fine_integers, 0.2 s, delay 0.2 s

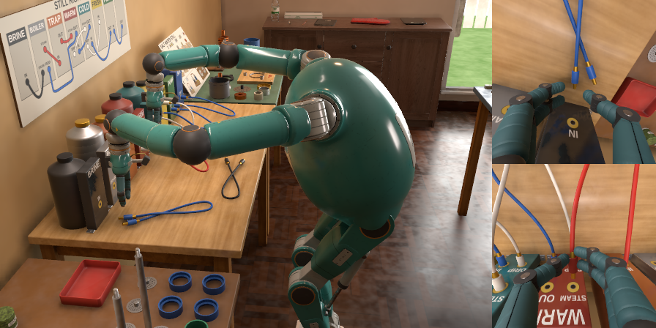R 618 -64 141, 5 1 -100, -8 100 1, 7, tips 0 -15 145, 12 8 146, -12 11 147. L 605 293 73, 4 7 -100, -32 95 5, 26, tips 0 22 145, 12 -21 146, -12 -21 146. Base. Camera 18 1474 821, 16 -88 -45, -98 -17 -2
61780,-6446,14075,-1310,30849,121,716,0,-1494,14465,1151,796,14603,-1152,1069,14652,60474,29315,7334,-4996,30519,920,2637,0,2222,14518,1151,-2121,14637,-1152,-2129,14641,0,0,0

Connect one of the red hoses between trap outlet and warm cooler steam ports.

62312,-6514,14087,-1301,31071,199,0,0,879,13248,1151,-973,13677,-1152,-890,13704,60447,29390,7325,-5001,30519,943,2626,0,2217,14524,1151,-2142,14624,-1151,-2119,14646,-2,4,1
